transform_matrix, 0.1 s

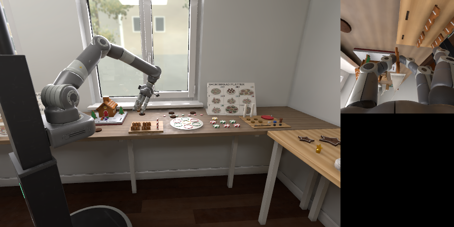R 602 131 143, -32 33 -89, -68 -73 -3, 2, tips 0 -13 176, 30 98 175, 0 12 178, -30 95 176. Base. Camera -187 -871 505, 71 62 -32, 66 -76 -1
matrix: 0.656 -0.683 -0.322 0.602 -0.596 -0.730 0.334 0.131 -0.463 -0.027 -0.886 0.143; gripper: 0.002; thumb: 0.000 -0.013 0.176; index: 0.030 0.098 0.175; middle: 0.000 0.012 0.178; ring: -0.030 0.095 0.176
base: 0.000 0.000 0.000

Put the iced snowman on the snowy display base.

matrix: 0.678 -0.678 -0.285 0.579 -0.585 -0.732 0.349 0.172 -0.445 -0.070 -0.893 0.158; gripper: 0.000; thumb: 0.000 -0.007 0.173; index: 0.030 0.094 0.176; middle: 0.000 0.002 0.174
